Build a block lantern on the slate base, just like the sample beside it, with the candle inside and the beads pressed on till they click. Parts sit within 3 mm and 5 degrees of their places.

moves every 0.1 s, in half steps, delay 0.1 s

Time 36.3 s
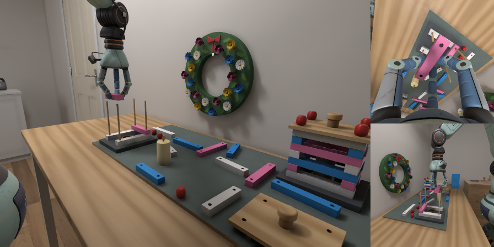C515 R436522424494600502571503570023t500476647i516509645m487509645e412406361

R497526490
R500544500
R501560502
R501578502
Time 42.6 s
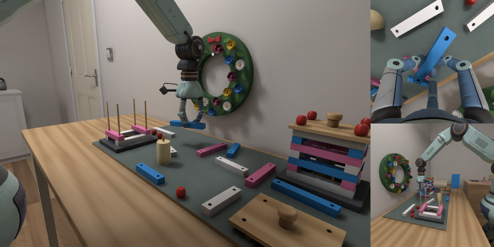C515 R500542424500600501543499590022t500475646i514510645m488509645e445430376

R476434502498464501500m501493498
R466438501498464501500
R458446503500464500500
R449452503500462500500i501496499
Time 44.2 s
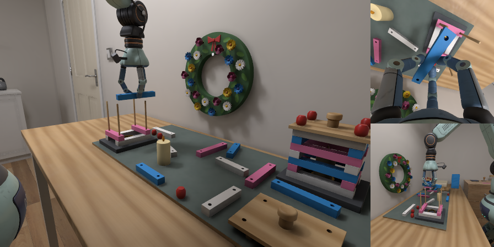C515 R451521428499600500437499578022t500475647i514509645m487508646e416409365

R473502501500486500500
hold
hold
hold
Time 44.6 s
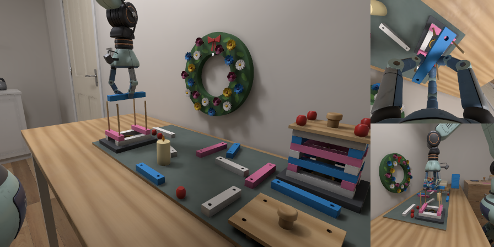C515 R446521428499600500431499572022t500475647i514509645m487508646e415408365

hold
R515504498494496501500
R529510495488492502500
R523518496489494501500
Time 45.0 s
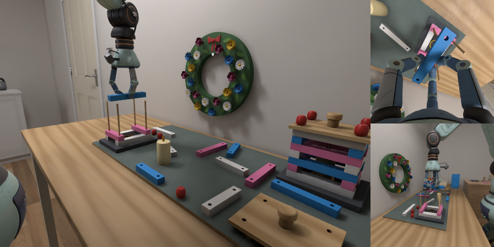C515 R448522427498600497430501571022t500475647i514509645m487508646e417410367

R508526498
R500542500
R498562501
R501582502
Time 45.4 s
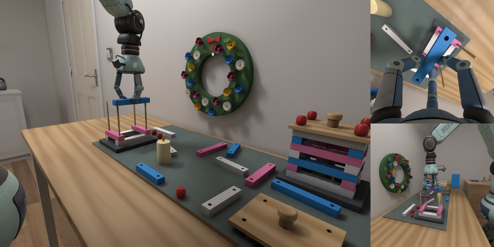C515 R450529427498600493428503570022t500475647i515509645m487508646e420414373

R500592500
R500584500
R500568500t500506498i501497500m501496499
R500540500t500502499i500499500m500499500
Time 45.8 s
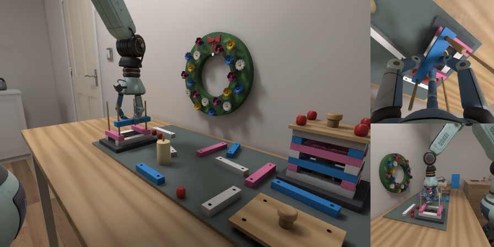C515 R450548427498600493428503570022t500475647i515509645m487508646e425421381

R500518500t500499500i501501500m499501500
R500506500t500497500i503502500m497501500
Rt500495500i505502500m495502500
Rt500492500i510505501m486507501
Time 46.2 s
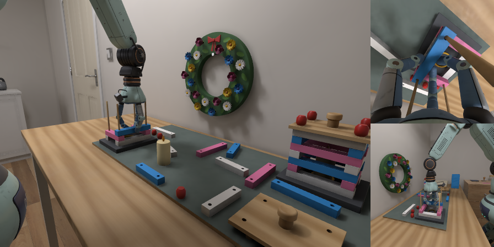C515 R450552427498600493428503570027t500472647i516510645m486509646e426422382

Rt500496500m488506501
Rt500500499i507504501
hold
R500494500t500502500
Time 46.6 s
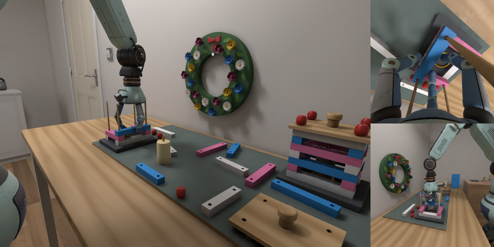C515 R450552427498600493428503570045t500468647i525515646m474515647e426422382

R500472500
R499446498
R499420498
R502402499500504500500
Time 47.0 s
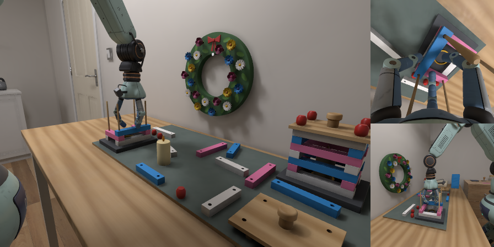C515 R450543427498600493428503570046t500469647i526516646m473515647e422417377

R510398494503516501500
R523402485503528501500
R547428465501534502500
R569460450501534502500t500501500i500499500m501499500
